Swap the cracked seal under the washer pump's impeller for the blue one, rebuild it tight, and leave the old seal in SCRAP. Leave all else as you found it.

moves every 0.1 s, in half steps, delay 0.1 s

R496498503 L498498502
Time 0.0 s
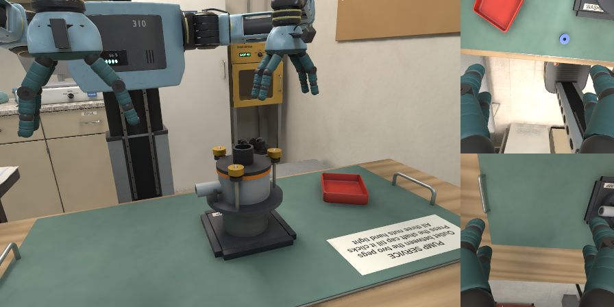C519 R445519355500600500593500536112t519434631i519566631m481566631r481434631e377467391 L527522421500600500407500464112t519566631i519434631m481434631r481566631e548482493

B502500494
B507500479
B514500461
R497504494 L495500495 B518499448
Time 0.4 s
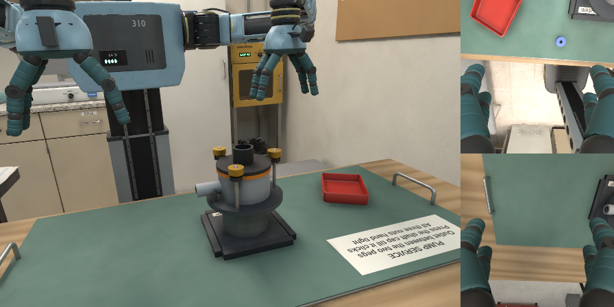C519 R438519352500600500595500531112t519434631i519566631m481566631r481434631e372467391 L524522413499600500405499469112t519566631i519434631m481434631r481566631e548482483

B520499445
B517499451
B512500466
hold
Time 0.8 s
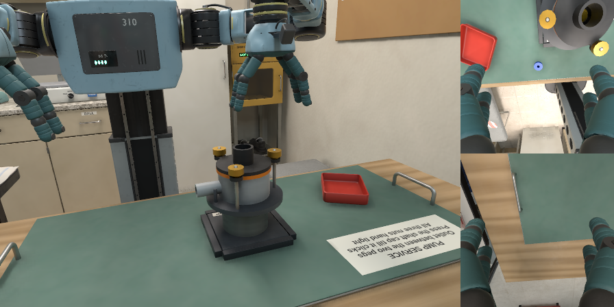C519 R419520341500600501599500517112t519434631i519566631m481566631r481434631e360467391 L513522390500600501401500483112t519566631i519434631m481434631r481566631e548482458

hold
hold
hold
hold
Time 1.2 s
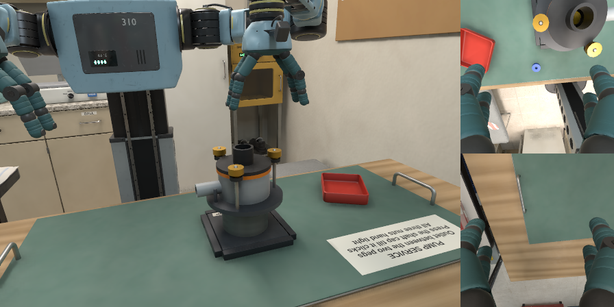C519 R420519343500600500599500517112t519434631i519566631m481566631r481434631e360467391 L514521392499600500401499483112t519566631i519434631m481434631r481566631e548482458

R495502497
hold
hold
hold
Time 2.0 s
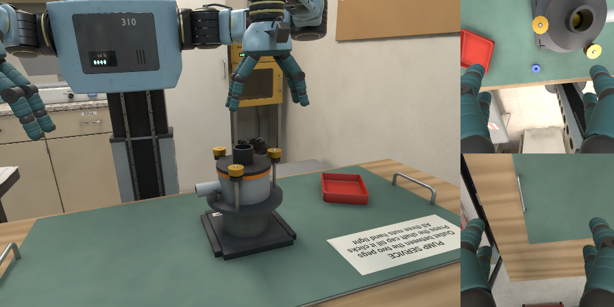C519 R419519342500600500599500517112t519434631i519566631m481566631r481434631e360467391 L513522391499600500401500483112t519566631i519434631m481434631r481566631e547482458

L500500498495502497500
L502500490491506493500
L507502477486512488500
L509504464482518485500
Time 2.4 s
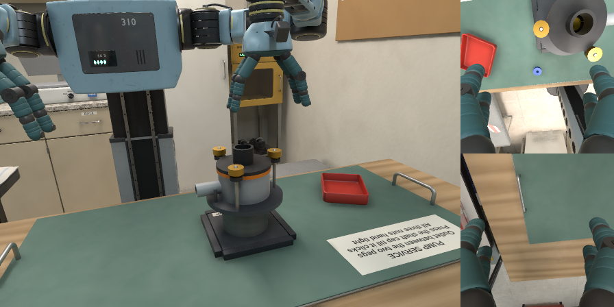C519 R419519343500600500599500517112t519434631i519566631m481566631r481434631e360467391 L514522389503600496401502486112t519566631i519434631m481434631r481566631e547482457

L511504452474524478500
L513500439467530471500
L512492429460538464500
L510482420455546458500
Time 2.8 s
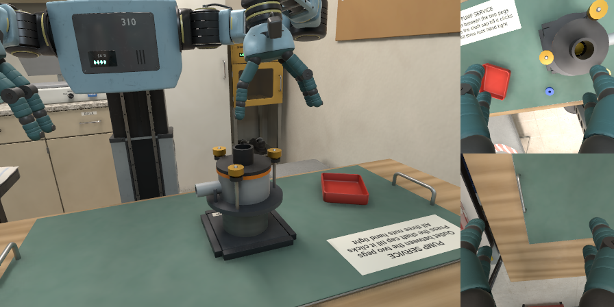C519 R419519342500600500599500517112t519434631i519566631m481566631r481434631e360467391 L517523378516596478401517501112t519566631i519434631m481434631r481566631e547483456

L505470410452554451500
L496454404449560441500e494494485
L481438402447568431500e493496481
L463418402444574421500e493494483
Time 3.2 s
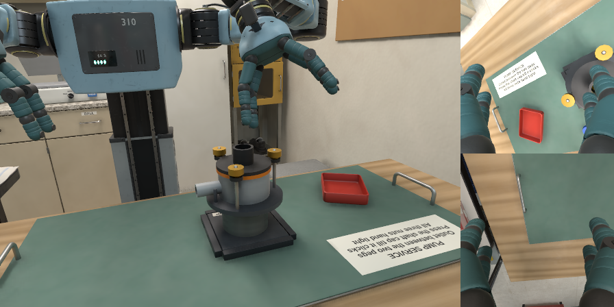C519 R419519343500600500599500517112t519434631i519566631m481566631r481434631e360467391 L518516361531576444418551524112t519566631i519434631m481434631r481566631e546483453

L440402410442580412500e493502481
L411386420439586402500e493504483
L379380433438594386500e491502479
L363390438444598371500e491502477
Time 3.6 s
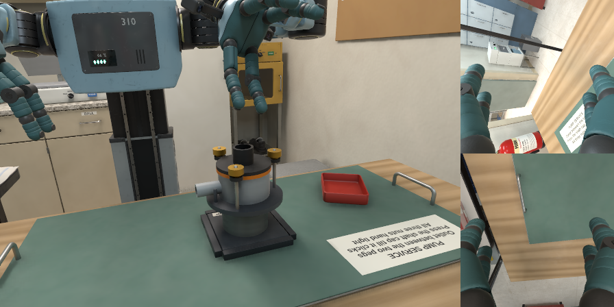C519 R419519343500600500599500517112t519434631i519566631m481566631r481434631e360467391 L505497345525533409475593527112t519566631i519434631m481434631r481566631e545483450

L365416437454596357500e488498473
L378446441459588348500e488502473
L388468452456580343500e486502472
L396482469450574342500e486502474
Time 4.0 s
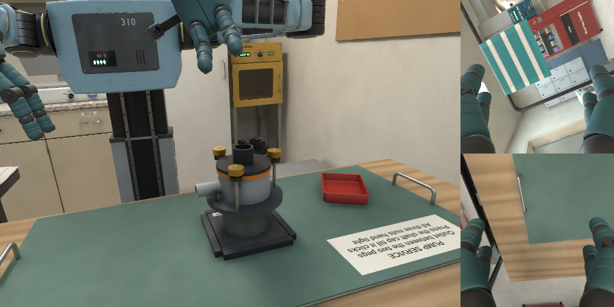C519 R419519342500600500599500517112t519434631i519566631m481566631r481434631e360467391 L482485333485503401564577492112t519566631i519434631m481434631r481566631e542482445

L411490483440568343500e486500476
L428490495430562347500e487496478
L434486504419560348500e489496477
L428486519404564345500e484492476
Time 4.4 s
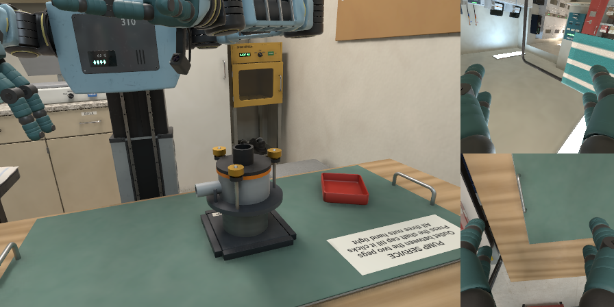C519 R419519343500600500599500517112t519434631i519566631m481566631r481434631e360467391 L467483331447499415584486448112t519566631i519434631m481434631r481566631e540482441

L420494536391572342500e479484471
L424512548385578341500e475478465
L443530551384582347500e473472466
L471548549389586355500
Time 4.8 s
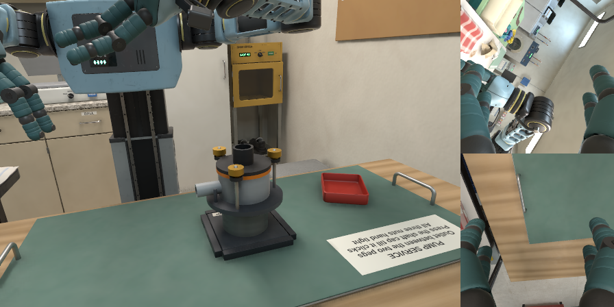C519 R419519342500600500599500517112t519434631i519566631m481566631r481434631e360467391 L454484338420517443503405468112t519566631i519434631m481434631r481566631e537478437

L501558544398590362500
L528562538408594370500
L549562533421596378500
L567554528435596388500
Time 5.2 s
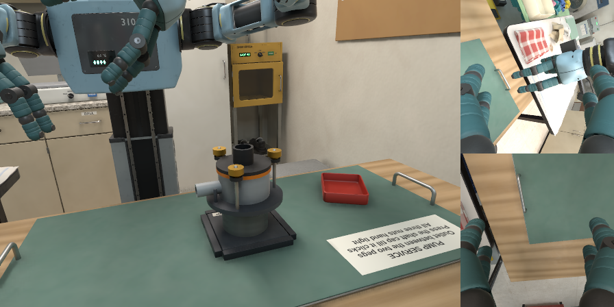C519 R419519342500600500599500517112t519434631i519566631m481566631r481434631e360467391 L457496346425557467434436541112t519566631i519434631m481434631r481566631e533474432

L581544526450592396500
L589530525464588406500
L595518524475584415500
L593506525487578425500
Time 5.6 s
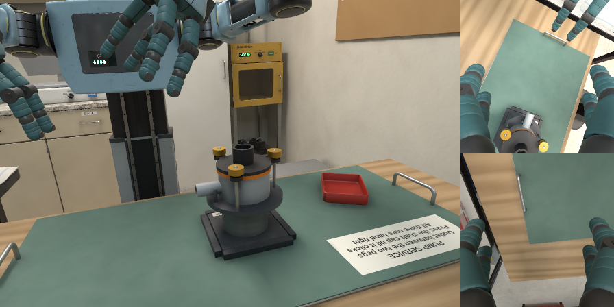C519 R419519342500600500599500517112t519434631i519566631m481566631r481434631e360467391 L473503350454587482449491585112t519566631i519434631m481434631r481566631e529469430

L586496523494570434500e476480485
L579490525502560443500e478486485
L568484522505550451500e477488483
L558482522508542460500
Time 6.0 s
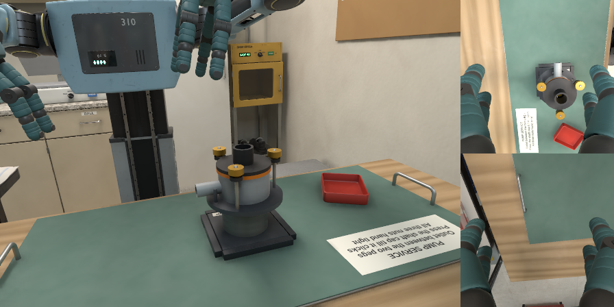C519 R419519342500600500599500517112t519434631i519566631m481566631r481434631e360467391 L489503354483598493485505599112t519566631i519434631m481434631r481566631e526466428

L547482519509534468500
L535484517509526476500
L524488513506516483500
L511494508505510491500
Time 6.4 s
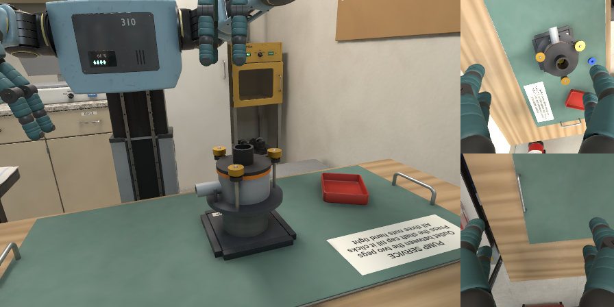C519 R419519342500600500599500517112t519434631i519566631m481566631r481434631e360467391 L496500357498600499503501600112t519566631i519434631m481434631r481566631e524463427

L505496505501504496500
hold
L498498502
hold
hold
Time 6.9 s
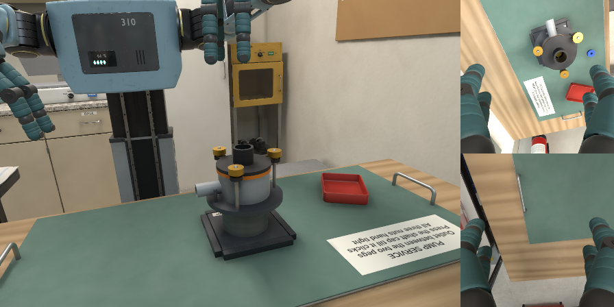C519 R419519342500600500599500517112t519434631i519566631m481566631r481434631e360467391 L497500357500600500505500600112t519566631i519434631m481434631r481566631e524463427

hold
hold
L497498505
hold
L497498505
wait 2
R487498508 L499520504500498500500t500490500i500510500m500510500r500490500
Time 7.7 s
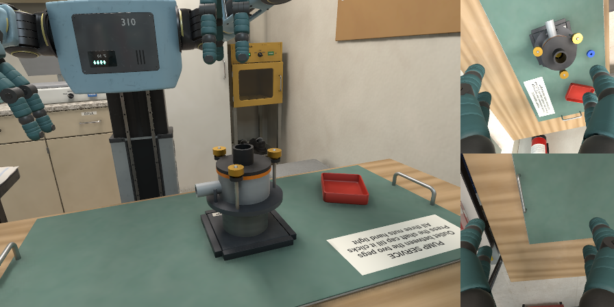C519 R419519342500600500599500517112t519434631i519566631m481566631r481434631e360467391 L497500357500600500505500600112t519566631i519434631m481434631r481566631e524463427

R476498514 L499546504t500488500i500512500m500512500r500488500
R464498518 L499576504500496500500t500489500i500511500m500511500r500489500
R459500520 L498594502500494500500t500489500i500511500m500511500r500489500
R455500521 L498596502500494500500t500489500i500511500m500511500r500489500
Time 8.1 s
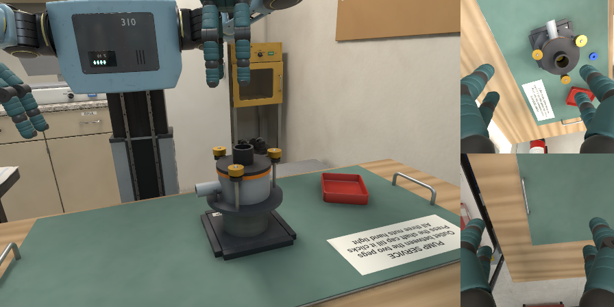C519 R414519345500600500599500517112t519434631i519566631m481566631r481434631e354466392 L497511357500600500503500600089t519552631i519447631m481447631r481553631e526468428

R451500524 L499588504500494500500t500489500i500511500m500511500r500489500
R447498524 L499568504t500489500i500511500m500511500r500489500
R445498526 L499550504t500489500i500511500m500511500r500489500
R443498527 L499528504t500489500i500511500m500511500r500489500
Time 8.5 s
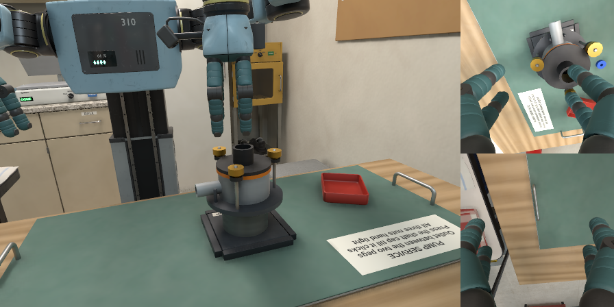C519 R407519348500600500599500517112t519434631i519566631m481566631r481434631e346466394 L497523358500600500500500600065t519540631i519458631m481458632r481542632e528472428

R442500529 Lt500488500i500511500m500511500r500489500
R441500527 Lt500488500i500512500m500512500r500488500
R443498527 Lt500487500i500512500m500512500r500488500
R447498526 Lt500494499i500513499m500513499r500487499
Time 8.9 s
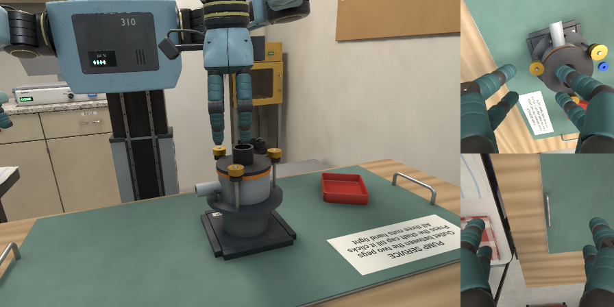C519 R396519353500600500599500517112t519434631i519566631m481566631r481434631e334467399 L497526358500600500500500600034t519523632i519473632m481473632r481527632e528474428

R449498526 Lt500495499i500506499m500506499r500493499
R451500524 Li500506500m500506500r500494500
R455500523 Lt500496500i500504499m500504499r500496499
R461498520 Lt500499500i500503500m500503500r500498500
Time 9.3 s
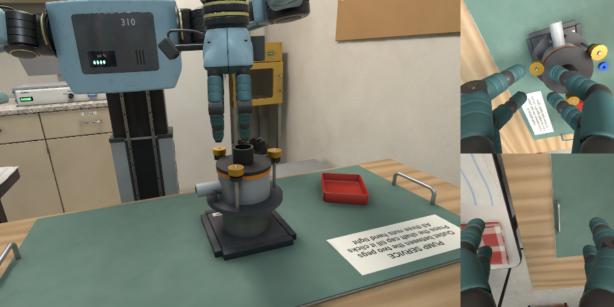C519 R387519357500600500599500517112t519434631i519566631m481566631r481434631e326468404 L497526358500600500500500600021t519518631i519481631m481481631r481519631e528474428

R466498517 Lt500497499i500506498m500506498r500494498
R477498511 Lt500501500i500500501m500500501r500500501
Li500499500m500499500r500501500
Li500498501m500498501r500502501
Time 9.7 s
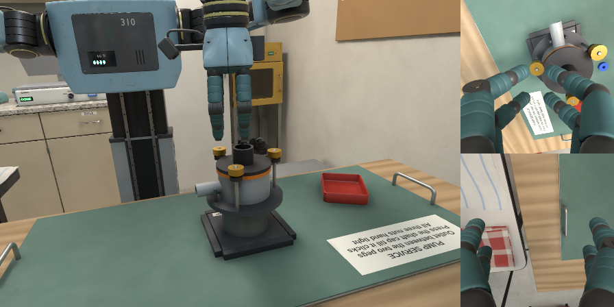C519 R382519359500600500599500517112t519434631i519566631m481566631r481434631e322469406 L496526358500600500500500600018t519517631i519483631m481483631r481517631e528474428

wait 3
L500498502
R501498504
L502498502
R501498504
hold
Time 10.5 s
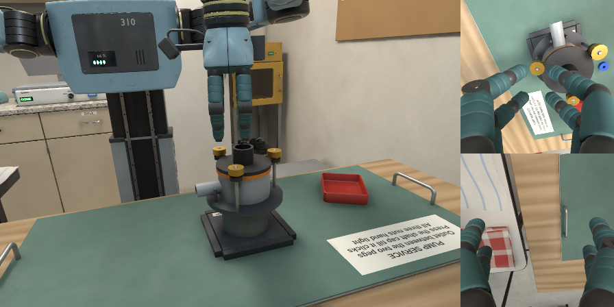C519 R383519359500600500599500517112t519434631i519566631m481566631r481434631e322469406 L497526358500600500500500600020t519518631i519482631m481482631r481518631e528474428

hold
L501516504500516500500t500496501i500504500m500504500r500496500
L503534504500534500500t500493498i500512496m500512496r500488496
L505546503500546500500t500497500i500503500m500503500r500497500
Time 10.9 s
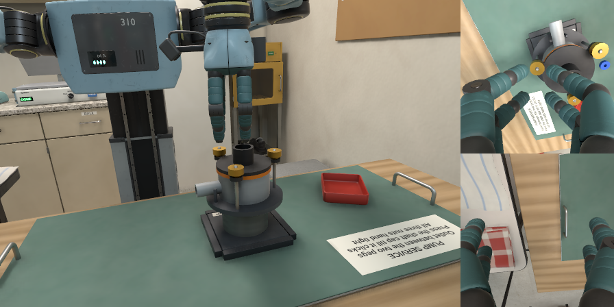C519 R382519359500600500599500517112t519434631i519566631m481566631r481434631e322469406 L497528358500600500508500600013t519515631i519486631m481486631r481514631e528475428

L506548501500546500500t500492497i500513495m500513495r500487495
L504546501500532500500t500501501i500497501m500497501r500503501
L502542502
L499534504
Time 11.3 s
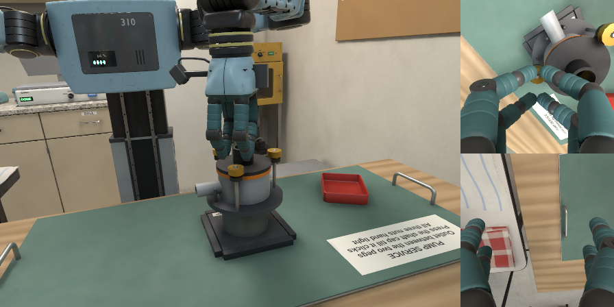C519 R383519359500600500599500517112t519434631i519566631m481566631r481434631e322469406 L498537357500600500529499596007t519512630i519489630m481489630r481511630e529478428

L499526504t500497501i500502502m500502502r500498502
L498518502i500503501m500503501r500497501
L500512502t500495500i500504500m500504500r500496500
L500506502t500494500i500505500m500505500r500495500
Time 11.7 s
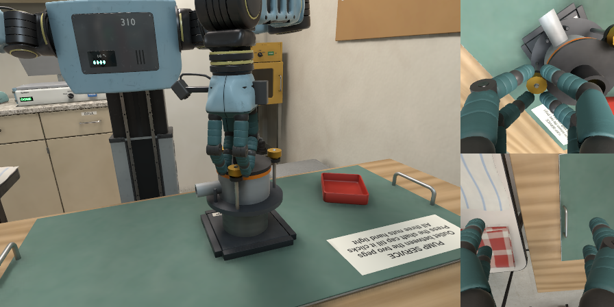C519 R383519359500600500599500517112t519434631i519566631m481566631r481434631e322469406 L498541358500600500529500596003t519510631i519490631m481490631r481510631e529480428

Lt500494500i500505500m500505500r500495500
Lt500496500i500505500m500505500r500495500
Lt500489494i500516492m500516492r500484492
Lt500483491i500525486m500525486r500476486
L500498502500492500500t500481489i500527483m500527483r500474483
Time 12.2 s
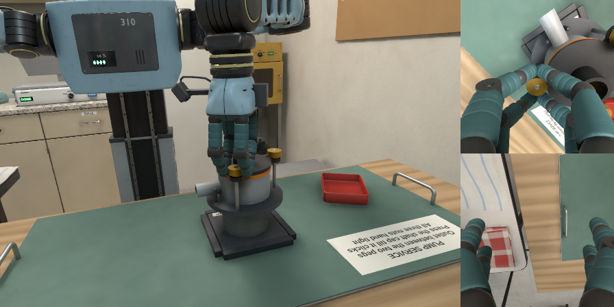C519 R382519359500600500599500517112t519434631i519566631m481566631r481434631e322469406 L498541358500600500529500596000t519505631i519494631m481494631r481505631e529480428

L500498502500454500500t500478486i500533477m500532477r500468477
L500498502498410500500t500477484i500535473m500535472r500465472
L500498502498378500500m500534474r500467474
L500498502498366500500t500476483i500536470m500535471r500465471
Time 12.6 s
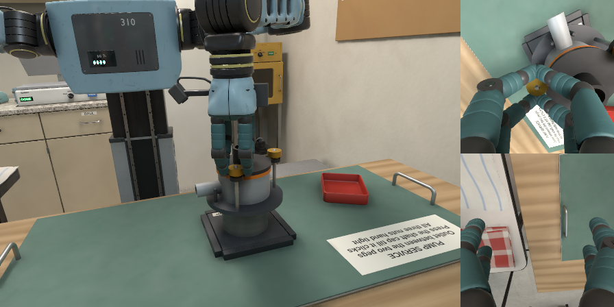C519 R383519359500600500599500517112t519434631i519566631m481566631r481434631e322469406 L498541358500600500497500600000t519502630i519495631m481496630r481503630e529480428

L500498502500362502500t499473481i500540465m500539466r500461466e495494495
L500498502500362502500t499470477i500543459m500542460r500459460
L500498502500362500500t499469475i500544456m500543456r500457457
L501500504500362500500m500542457
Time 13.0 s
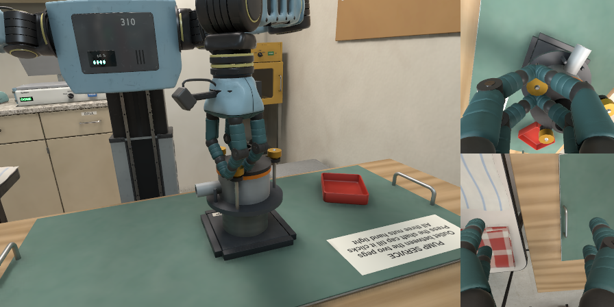C519 R383519359500600500599500517112t519434631i519566631m481566631r481434631e322469406 L498541357500600500424500565000t519503630i519495631m481496630r481503630e529479428

L501500504500362500500
L501500504500362500500
L500498502500362500500i500545455e495494497
L500498502500362500500
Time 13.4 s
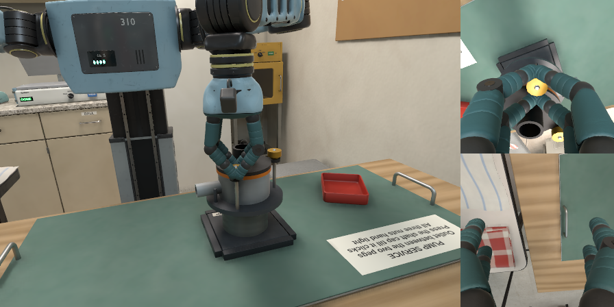C519 R382519359500600500599500517112t519434631i519566631m481566631r481434631e322469406 L498541358500600500401500488000t519503630i519494631m481496631r481503630e529479428

L501498504500362500500m500543457r500459458
L501498504500362500500
L501498504500362500500
L501500504500362500500e495492497
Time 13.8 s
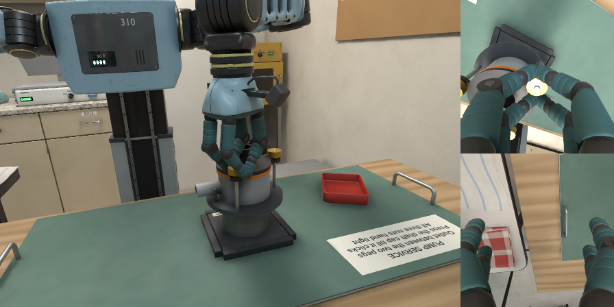C519 R383519359500600500599500517112t519434631i519566631m481566631r481434631e322469406 L498541357500600500443500418000t519503630i519494631m481495631r481502630e529478428

L501500504500362500500m500544456
L501498504500362500500r500460459
L501498504500362500500
L501498504500362500500
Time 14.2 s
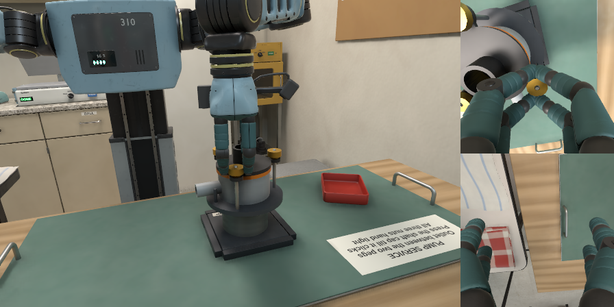C519 R382519359500600500599500517112t519434631i519566631m481566631r481434631e322469406 L498541357500600500522500403000t519503630i519494631m481495631r481502629e529477428

L501498504500364500500m500544455
L501498504500362500500
L500498502500362500500e493492495
L500498502500362500500r500462461
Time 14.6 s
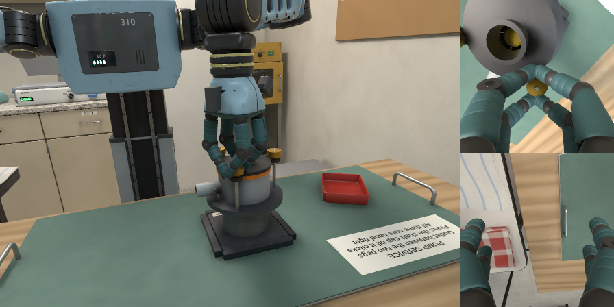C519 R383519359500600500599500517112t519434631i519566631m481566631r481434631e322469406 L498541357500600500587500451000t519503630i519494631m481494632r481499628e529476428

L499498504500362500500
L499498504500362500500
L498500502500362502500
L500498502500370500500t500470476i500544456r500463463
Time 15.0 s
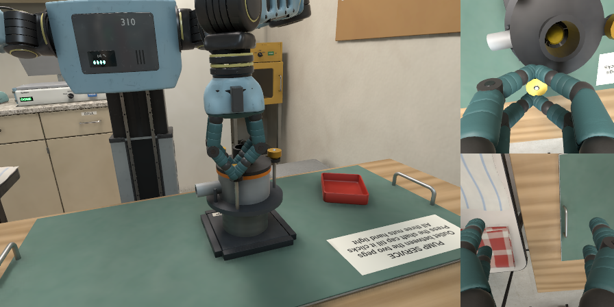C519 R383519359500600500599500517112t519434631i519566631m481566631r481434631e322469406 L498541358500600500595499532000t519503630i519494631m481493632r481499628e528475427

L500498502498408500500t500478484i500536470m500538469r500471476
Lt500496496i500514490m500516489r500494495
Lt500509501i500494499m500496498r500512503
L500498502500498500500t500510501i500492500m500495498r500515503
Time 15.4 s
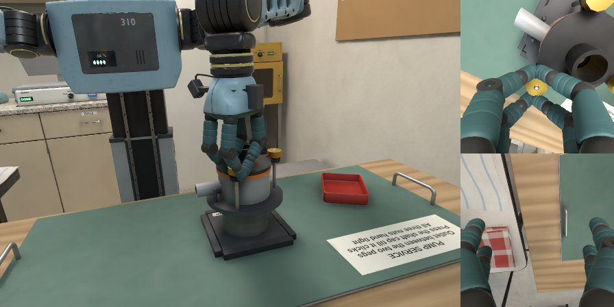C519 R383519359500600500599500517112t519434631i519566631m481566631r481434631e322469406 L498541357500600500568500574000t519505629i519494631m481491632r481500628e528475428

Lt500508502
Li500495501m500496500r500508502
Lr500503501
hold
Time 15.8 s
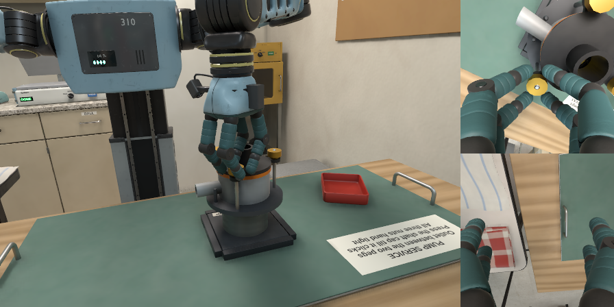C519 R383519359500600500599500517112t519434631i519566631m481566631r481434631e322469406 L498541357500600500567500574010t519513631i519487631m481486631r481514631e528475427

Lt500501500
hold
Lt500502500
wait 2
L501500504500546500500e498500498
L501500504500592500500
L501500504500626500500t499502501
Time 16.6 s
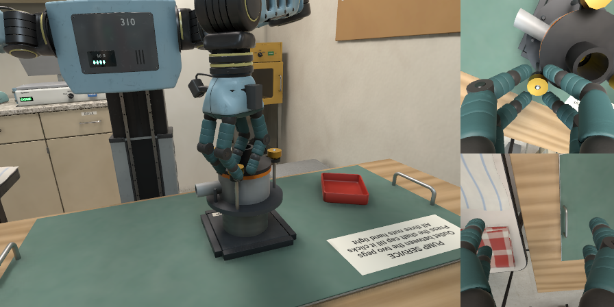C519 R382519359500600500599500517112t519434631i519566631m481566631r481434631e322469406 L498541357500600500577500564011t519514631i519486631m481486631r481514631e528475427

L501500504500636500500
L500498502500638500500t500499500
L500498502500638500500
L500498502500638500500e498500498
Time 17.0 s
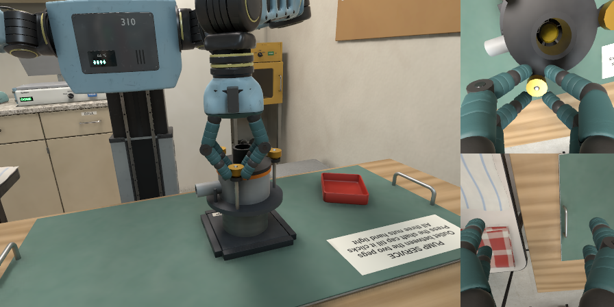C519 R383519359500600500599500517112t519434631i519566631m481566631r481434631e322469406 L498541358500600500598500478012t518515631i519486631m481486631r481514631e528477427

L500500502500638500500
L500500502500638500500
L498498502500636500500
L499498504500636500500
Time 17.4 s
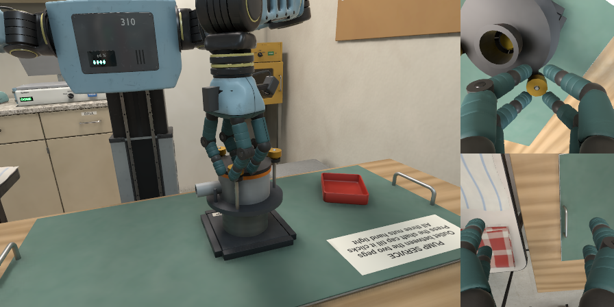C519 R383519359500600500599500517112t519434631i519566631m481566631r481434631e322469406 L498541357500600500549500413011t519514631i519486631m481486631r481514631e528477427

L501498504500636500500
L501500504498638500500
L500500502498638500500
L500500502500638500500
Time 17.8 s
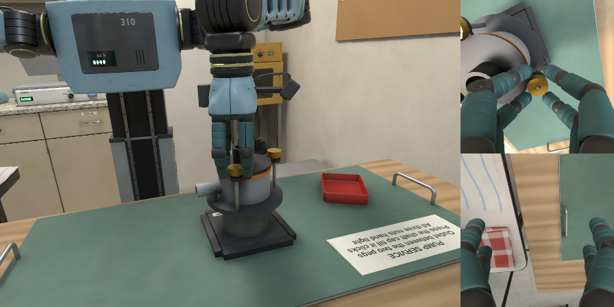C519 R383519359500600500599500517112t519434631i519566631m481566631r481434631e322469406 L498541358500600500469500405011t519514631i519486631m481486631r481514631e529478428

L500498502500638500500e495500495
L500498502500638500500
L501498504498638500500
L501500504498638500500
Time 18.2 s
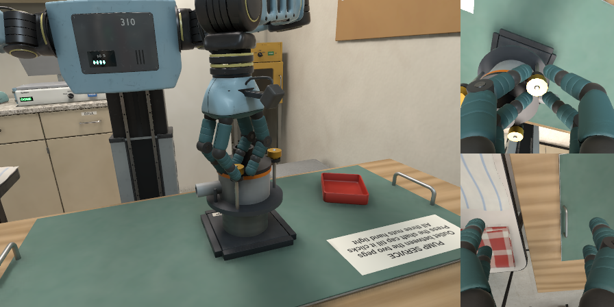C519 R382519359500600500599500517112t519434631i519566631m481566631r481434631e322469406 L498541357500600500409500459011t519514631i519486631m481486631r481514631e529479428

L501500504500638500500
L500500502500636500500
L498498502500636500500t500495500i500505500m500504500r500495500
L498498502500636500500e498502498
